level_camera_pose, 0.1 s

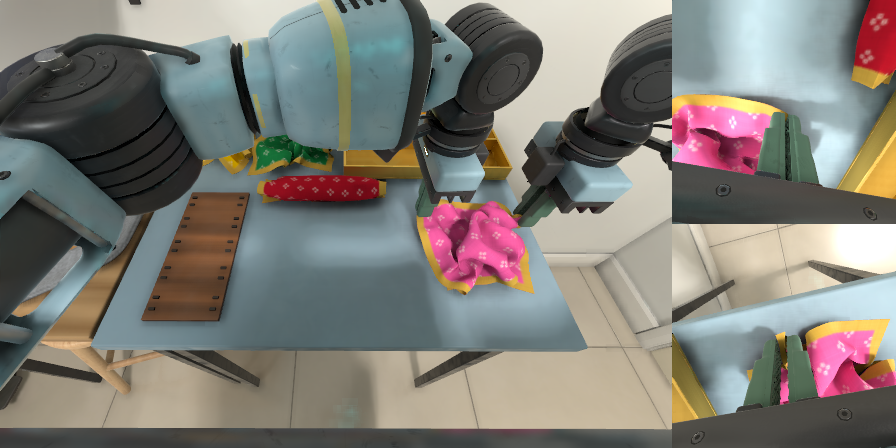R 282 330 253, 0 100 0, 0 0 -100, 8. L 133 328 267, 1 100 0, -4 0 100, 2. Base. Head 0 54. Camera 371, 0 81 58, 100 0 0
R570582313500600500500500400008 L533582317501600500496500600002 B500500500 E500500

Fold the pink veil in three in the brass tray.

R570576314500600501500501400005 L532575316501600502497498600000
